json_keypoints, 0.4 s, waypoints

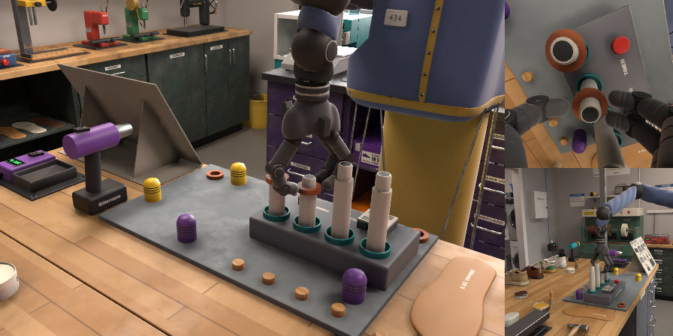R 726 42 1023, -1 1 -100, -91 41 1, 47, tips 0 -36 159, 15 34 161, -15 33 160. Base. Camera 1459 473 1428, -73 -56 -39, -61 79 0
{"arm": {"points": [727.5, 41.7, 1143.1, 756.6, 28.6, 1022.7, 696.0, 56.1, 1023.5], "thumb": [0.0, -35.7, 158.6], "index": [15.2, 33.8, 160.7], "middle": [-15.2, 33.1, 160.4]}, "base": [0.0, 0.0, 0.000]}

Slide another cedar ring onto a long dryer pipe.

{"arm": {"points": [713.6, 54.3, 1196.2, 743.1, 38.9, 1075.8, 681.7, 71.7, 1076.7], "thumb": [0.0, -36.2, 158.5], "index": [15.2, 34.5, 160.7], "middle": [-15.2, 34.9, 160.3]}}
